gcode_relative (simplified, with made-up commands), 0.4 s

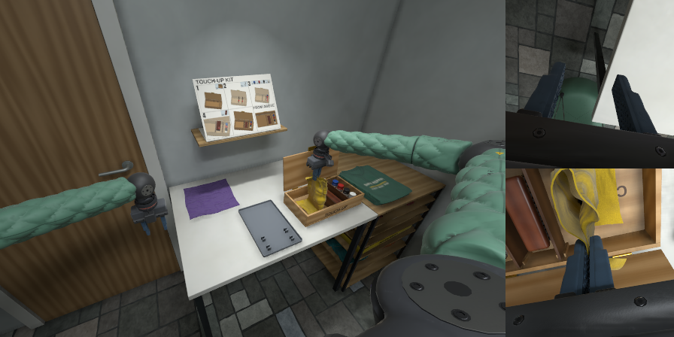R 637 -792 195, 0 0 -100, 16 99 0, 3. L 787 -64 163, 0 0 -100, -18 -98 0, 50. Base. Head -35 32. Camera 137 -59 781, 69 -48 -54, -57 -82 0

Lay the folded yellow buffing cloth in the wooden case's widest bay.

T1 G91 G1 X-4.4 Y-25.4 Z-26.5 A0.0 B0.0 C0.0 S0.4
